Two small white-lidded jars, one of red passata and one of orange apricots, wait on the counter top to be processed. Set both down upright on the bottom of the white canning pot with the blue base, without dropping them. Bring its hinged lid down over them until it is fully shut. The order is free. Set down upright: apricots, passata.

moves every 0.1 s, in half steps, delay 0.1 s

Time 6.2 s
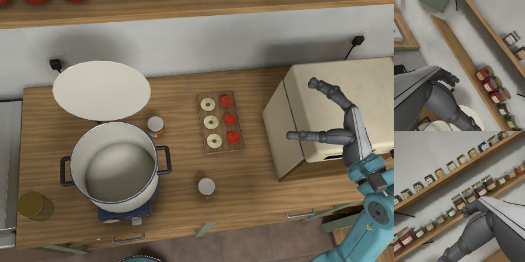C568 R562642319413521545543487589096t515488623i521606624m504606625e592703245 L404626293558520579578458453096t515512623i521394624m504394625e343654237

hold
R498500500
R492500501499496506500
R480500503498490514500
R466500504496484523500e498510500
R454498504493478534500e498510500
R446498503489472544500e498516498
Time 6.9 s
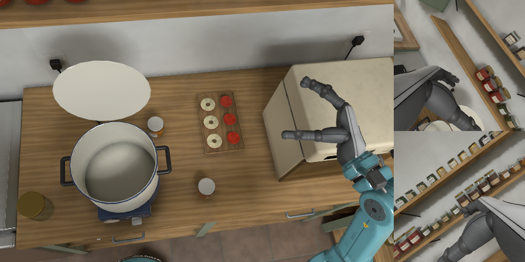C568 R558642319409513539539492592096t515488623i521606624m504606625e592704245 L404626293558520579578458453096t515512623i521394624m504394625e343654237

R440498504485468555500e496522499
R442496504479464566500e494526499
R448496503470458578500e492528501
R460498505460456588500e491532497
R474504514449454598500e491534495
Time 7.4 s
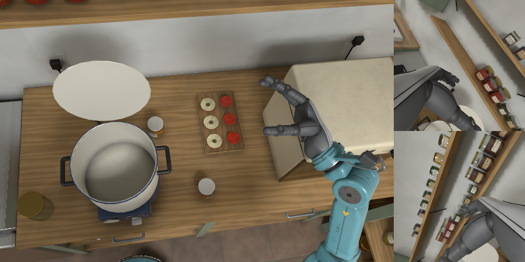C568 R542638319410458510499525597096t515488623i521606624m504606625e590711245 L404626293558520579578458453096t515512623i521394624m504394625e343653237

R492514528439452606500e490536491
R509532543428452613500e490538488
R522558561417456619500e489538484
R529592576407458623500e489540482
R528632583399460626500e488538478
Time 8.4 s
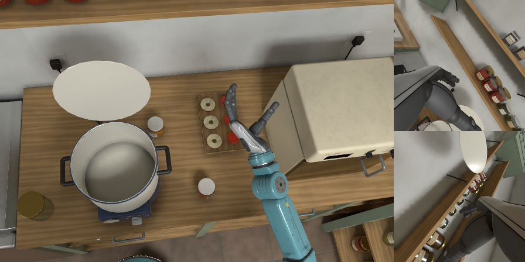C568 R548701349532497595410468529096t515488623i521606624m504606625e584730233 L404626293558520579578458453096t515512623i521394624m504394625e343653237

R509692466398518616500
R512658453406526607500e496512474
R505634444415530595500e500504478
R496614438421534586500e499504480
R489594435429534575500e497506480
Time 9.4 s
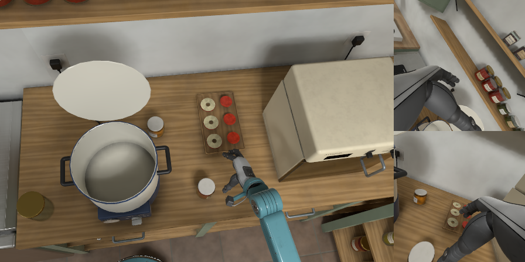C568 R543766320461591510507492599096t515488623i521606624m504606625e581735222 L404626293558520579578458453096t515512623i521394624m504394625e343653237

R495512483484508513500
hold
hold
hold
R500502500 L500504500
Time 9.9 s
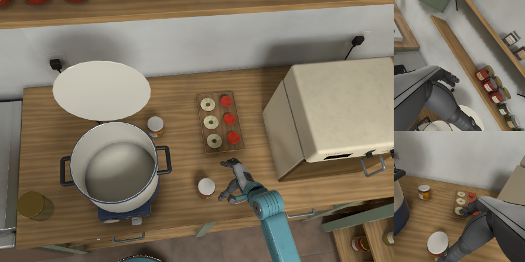C568 R541769316451587501514507599096t515488623i521606624m504606625e581736221 L404626293558520579578458453096t515512623i521394624m504394625e343654237

R500516500e498516500 L500516502e505522519
R500532500e496536501 L500532502e510544533
R498542502e496546501 L501540504e510552533
R498536502e498542500 L500536502e508546525
R500522500e498528500 L500522498e507530519
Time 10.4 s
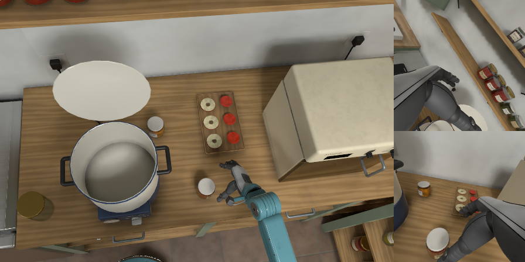C568 R541777316451587501514507599096t515488623i521606624m504606625e580744221 L404634294558520579578458453096t515512623i521394624m504394625e345663243

Re498512498 L499506496e506512511
hold
hold
L500502500
hold
R500502498t500502501i500498501m500498500
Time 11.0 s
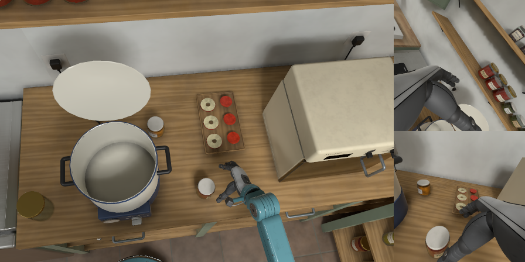C568 R541778316451587501514507599096t515488623i521606624m504606625e580745221 L404635293558520579578458453096t515512623i521394624m504394625e345665245

R492514499t500505501i500495501m500495500
R482530499t500504501m500495500
R474546500t500505501i500495500m500495500
R469556499i500498500m500499500
R469556499t500511502i500494501m500498500
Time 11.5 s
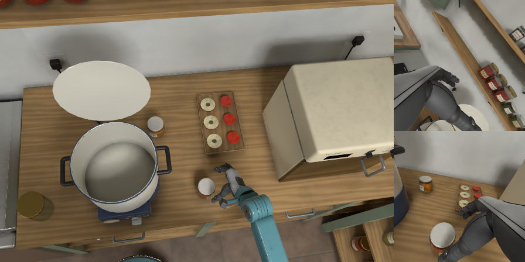C568 R536787315451587501514507599090t515494625i521599625m504600625e577750221 L404635293558520579578458453096t515512623i521394624m504394625e345665244

R471550499t500504500i500497500m500496500
R478540500t500503499i500496500m500495500
R482528501t500500499i500497500m500495500
R490516500i500499500m500499500
Rt500510501i500493500m500495500
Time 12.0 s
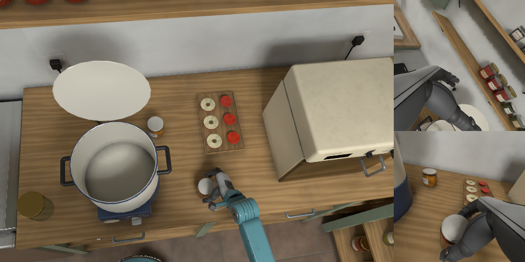C568 R531796315451587501514507599080t515500624i521593626m504595625e572754221 L404635293558520579578458453096t515512623i521394624m504394625e345665244

R500502500t500501500i500501500m500499500
Rt500508500i500496500m500497500
Rt500498499i500499500
Rt500504500i500493500m500493500
Rt500503500i500491500m500488500
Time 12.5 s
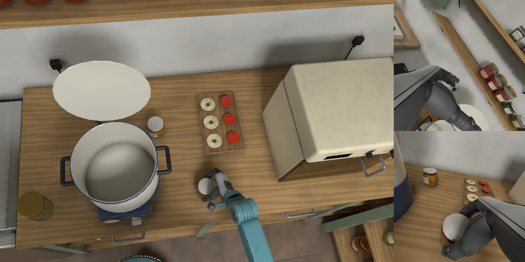C568 R531797315451587501514507599070t515505624i521588626m504591625e572754221 L404635293558520579578458453096t515512623i521394624m504394625e345665244

Ri500497500
Rt500503500i500502500m500495500
Rt500504500i500498500m500499500
Rt500518499i500488499m500495499
Rt502531495i500478497m500490498
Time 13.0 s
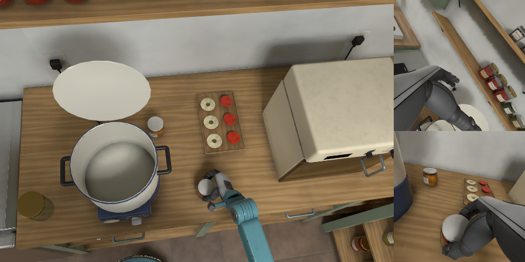C568 R531797315451587501514507599059t515509625i521583626m504583625e572754221 L404635293558520579578458453096t515512623i521394624m504394625e345665244

Rt502535493i499478496m500488497
Rt502535492i499478496m500486497
Rt502531494i499480497
Rt501527495i499482497m501488498
Rt501523497i499485498m501490499
Rt500519498i499488499m501492499
Rt500517498i499490499m500493499
R502492502t500514499i499492499m500494499
R502476502
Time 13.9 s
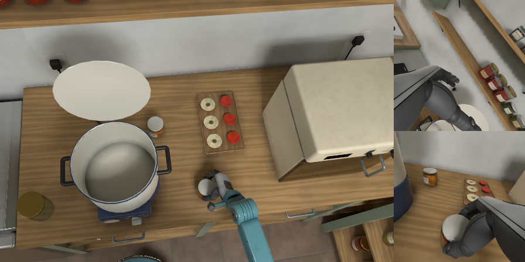C568 R531797315451587501514507599058t515509624i521582625m504582625e572754221 L404635293558520579578458453096t515512623i521394624m504394625e345665244

R500456502502498500500t501515499m501493499
R498440500500496500500t501518498i500490499
R496426499500492500500t501520498i500489499m501492499
R492416499500490502500
R488406500500488502500
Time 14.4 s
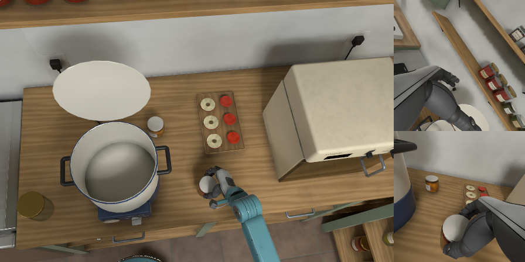C568 R530783315451587499510506599058t515509624i521582625m504582625e577749224 L404635293558520579578458453096t515512623i521394624m504394625e345665244

R482398499500484500500
R475392498500480500500
R471392499500478500500
R465396498500476500500t502519498
R457398497500476500500
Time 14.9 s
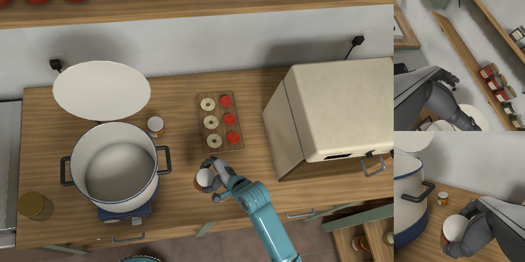C568 R524756315452587491493506600058t515509624i521582625m504582625e584737237 L404635293558520579578458453096t515512623i521394624m504394625e345665244

R449402498500476500500
R443406497500474502500e495458578
R432414495500474502500e476476587
R420422495500474502500
R412432494500476502500
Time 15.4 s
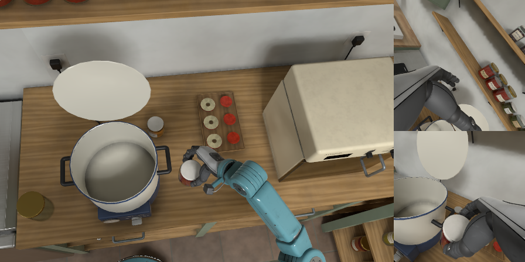C568 R509732313456587480470507595058t515509624i521582625m504582625e581727259 L404635293558520579578458453096t515512623i521394624m504394625e346665245

R404444496500478502500
R398456495502480502500
R393468494502480502500
R391478494500482500500
R390486496500484500500
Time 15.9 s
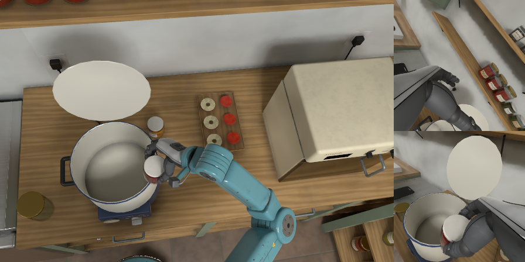C568 R483721311460587472452506587058t515509624i521582625m504582626e561726282 L404635293558520579578458453096t515512623i521394624m504394625e346665245

R392494496500484502500t503518498
R398500497500486502500
R407504499502490502500
R419508501502492502500
R434510505500494502500
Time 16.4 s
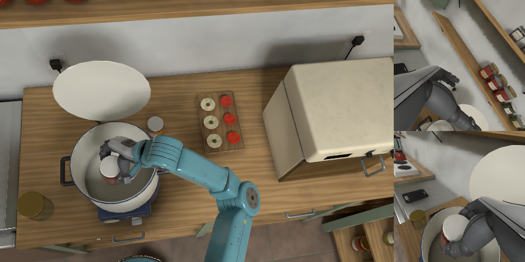C568 R456721310464587467441506581058t517509624i521582625m504582626e540725293 L404635294558520579578458453096t515512623i521394624m504394625e346665245

R449512511500494502500
R465512512
R485506507
Rt500517498i499490499
hold
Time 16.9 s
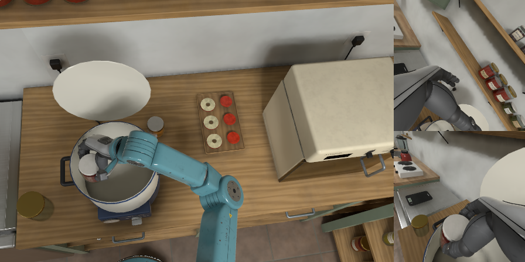C568 R446723312465587466439506579058t517509624i521582625m504582626e534726294 L404635294558520579578458453096t515512623i521394624m504394625e346665245

hold
R500518502
R501540504
R503556506
R503562504
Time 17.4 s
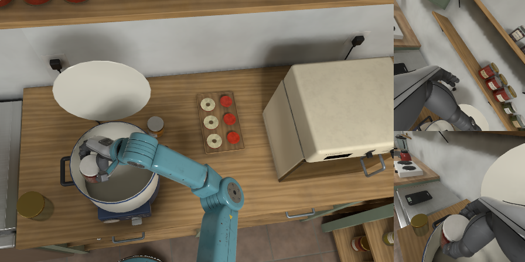C568 R446729312465587466439506579058t516509624i521582625m504582626e535730292 L404635294558520579578458453096t515512623i521394624m504394625e346665245

R500572502
R500580502
R500586502
R500586502
R500578502
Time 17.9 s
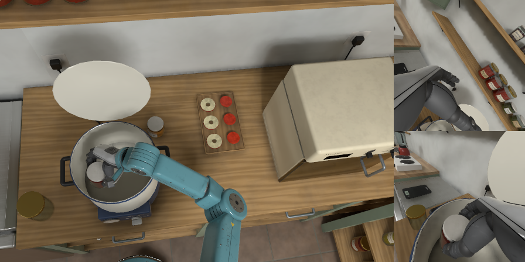C568 R446750313465587466439506579058t516509624i521582625m504582626e539741284 L404635294558520579578458453096t515512623i521394624m504394625e346665245

R502570500
R502560500
R500550500
R500542500
R500534500
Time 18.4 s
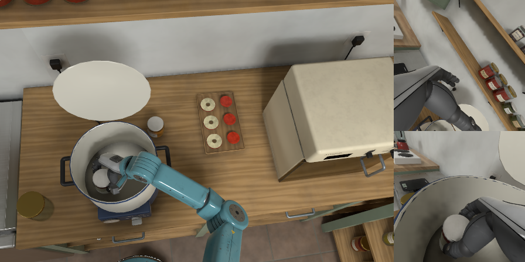C568 R446767313465587466439506579058t516509624i521582625m504582626e540747279 L404635293558520579578458453096t515512623i521394624m504394625e346665245

R500524500
R500514500
R500506500
hold
R502500500500500498500t500517498
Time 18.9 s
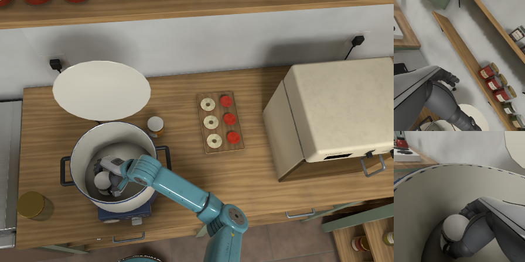C568 R446772313465587466439506579058t516509624i521582625m504582625e541749278 L404635293558520579578458453096t515512623i521394624m504394625e346665245

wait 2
R500502500t500509500i500495500m500496499
Rt501500500i500501500m500500501
Rt500499500m500501500
Rt500499500i500502500m500502500
Rt500499500i500502500m500502500
Rt500498500i500503500m500503500
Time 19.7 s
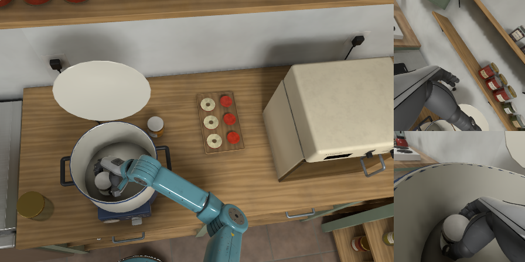C568 R446772313465587466439506579063t516506624i521584625m504584626e541749278 L404635293558520579578458453096t515512623i521394624m504394625e346665245

Rt500494500i500508500m500508500
Rt499495500
Rt499497500
hold
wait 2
R500478500500500502500t500497500i500504500m500504500
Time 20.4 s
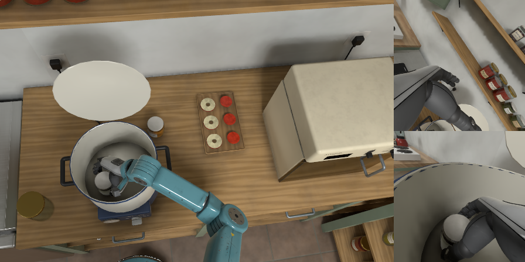C568 R446772313465587466439506579075t515501624i521592625m504592626e541749278 L404635293558520579578458453096t515512623i521394624m504394625e346665245

R498454500t500498500i500502500m500502500
R500434500t500495500i500506500m500506500
R500422500i500504500
R505408503
R509398505502502500500
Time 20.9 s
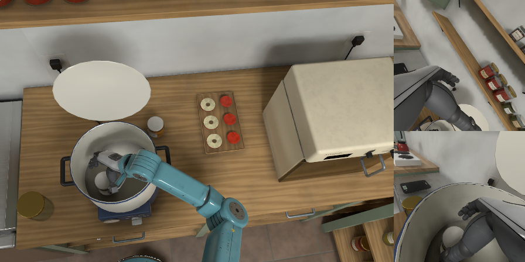C568 R447754313465587466439505579087t515496624i521598625m504598626e539742283 L404635293558520579578458453096t515512623i521394624m504394625e346665245

R522396512502506498500
R540404522502510498500
R562426534502516498500
R580448543501522496500
R591468550503526495500
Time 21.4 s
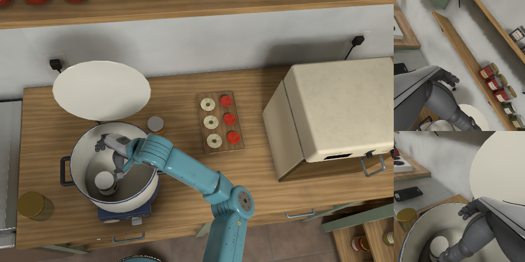C568 R459732321463589473449505586087t515496624i521598625m504598626e545731289 L404635293558520579578458453096t515512623i521394624m504394625e346665245

R594482555503526495500
R593496559503526495500
R589506562503526495500
R584518565502526498500
R579528570500526498500
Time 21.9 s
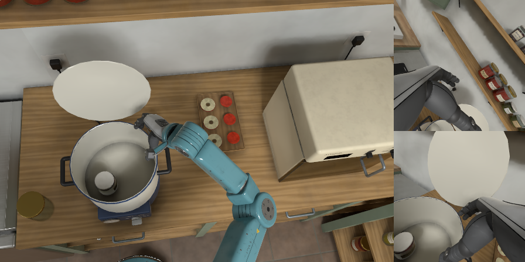C568 R483732337460590484471504596087t515496624i521598625m504598626e558728283 L404635293558520579578458453096t515512623i521394624m504394625e346665245

R571540573500524500500
R559550575500522500500
R547562577498520502500
R533572578497516505500
R521580576497514507500
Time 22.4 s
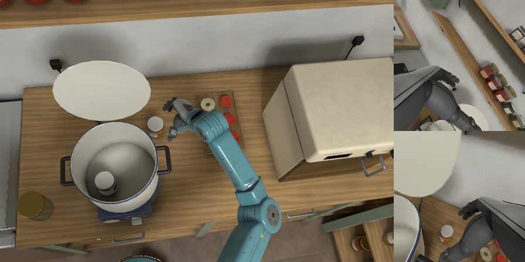C568 R498746357456589490489506599087t515496624i521598625m504598626e558730282 L404635293558520579578458453096t515512623i521394624m504394625e346665245

R510584571497512507500
R499588565497510507500
R490588561497508507500
R484584547499506504500
R478576536499504504500
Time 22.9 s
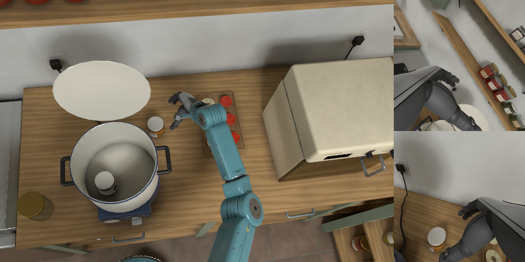C568 R498768374450586490497510600087t515496624i521598625m504598626e546735286 L404635294558520579578458453096t515512623i521394624m504394625e346665245

R475562520
R477546510500502502500
R486526502
hold
R498500500
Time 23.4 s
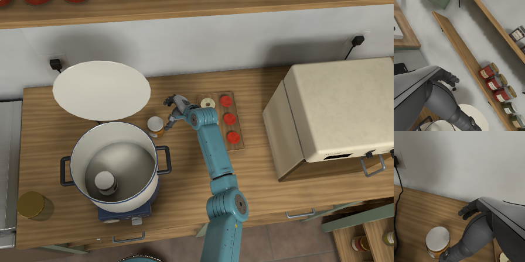C568 R494778377449585491498510599087t515496624i521598625m504598626e539737287 L404635293558520579578458453096t515512623i521394624m504394625e346665245

hold
hold
R491516497
R481534495
R472548492
R470554493
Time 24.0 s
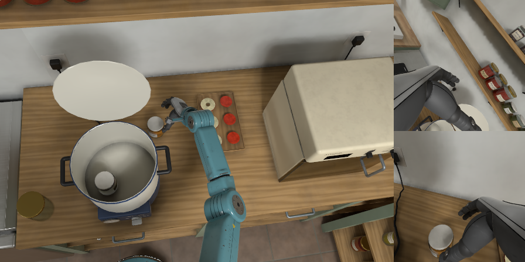C568 R490784376449585491498510599087t515496624i521598625m504598626e536739287 L404635293558520579578458453096t515512623i521394624m504394625e346665245

R470554493
R473548494t500504500i500497500m500498500
R479538495t500505500i500495500m500496500
R483528497m500496500
R491514497t500503500i500499500m500499500
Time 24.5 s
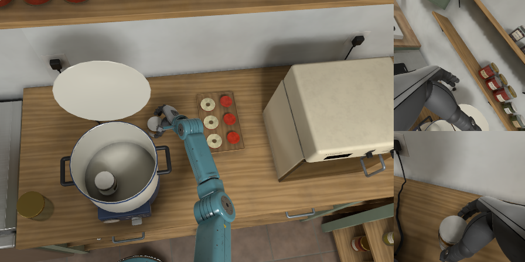C568 R484795374449585491498510599080t515500624i521594625m504596626e531741286 L404635293558520579578458453096t515512623i521394624m504394625e346665245

Rt500508501i500495501m500498500
Rt500500501i500499500
Rt500502500i500498500m500498500
Rt500506500i500495500m500493500
Rt500508500i500489500m500488500
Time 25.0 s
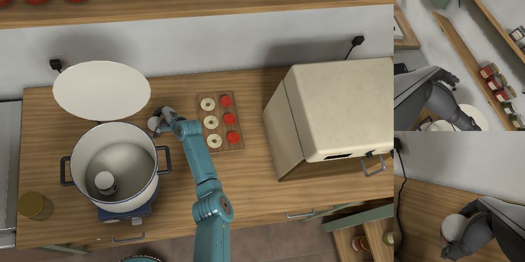C568 R483796374449585491498510599071t515505625i521590626m504592626e530742286 L404635293558520579578458453096t515512623i521394624m504394625e346665245

Rt500508500m500489500
Rt500506500i500497500m500499500
Rt501519498i499491499m500497499
Rt502533494i499483498m500493498
Rt502534493i499480497m500490498
R500500502t503535492i500476496m500486498
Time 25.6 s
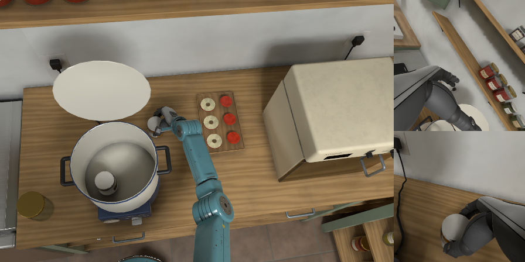C568 R483796374449585491498510599058t515512625i521584626m504585625e530742286 L404635293558520579578458453096t515512623i521394624m504394625e346665245

Rt502532493i500477497
Rt502529494i500480497m501488498
Rt502527495i499482498m501490498
Rt502523496i499485498m500491499
Rt501521497i499487499m500492499
R500490500t501518498i500489499m500493499
R502474498t501517498i500490499m500494499
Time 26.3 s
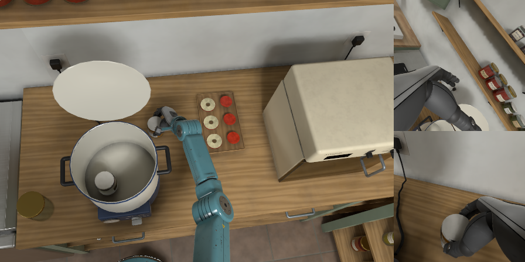C568 R483796374449585491498510599058t515511625i521583626m504584625e530742286 L404635293558520579578458453096t515512623i521394624m504394625e346665245

R504454497
R507436493500502500500t502518498i500489499m500493499e540492497
R510420488t502520498i500487499
R513410482500504500500t502521497m500492499
R516402475500504502500
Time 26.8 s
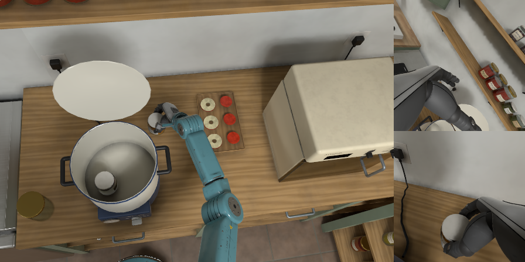C568 R485781372449586491500510600058t515511625i521583626m504585625e540740285 L404635294558520579578458453096t515512623i521394624m504394625e346665245

R519396470500504502500
R519390466500506500500
R516390465500506500500
R516390461500508500500
R513392457498508500500
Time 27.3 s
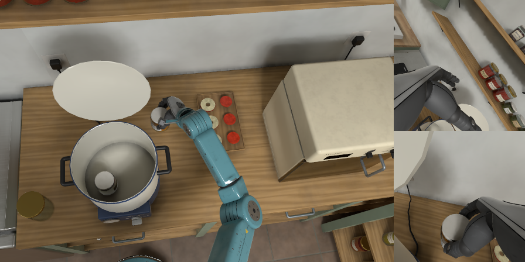C568 R490754364448586495505509599058t515511624i521583626m504585625e551735283 L404635294558520579578458453096t515512623i521394624m504394625e346665245

R511392456498510502500e527462506
R504392453500510502500
R493396446500512500500
R480402441498516500500
R460416440498520500500
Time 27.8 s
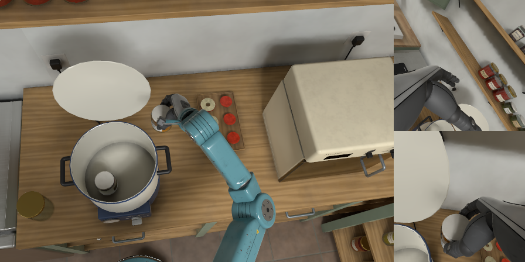C568 R491730353448585500515509598058t515511624i521583626m504585625e555728285 L404635294558520579578458453096t515512623i521394624m504394625e346665245

R435436438500522500500
R415462441500522500500e455464534
R406490449500522500500e457450534
R411510462498520500500e458452529
R420520473498516502500e457462523
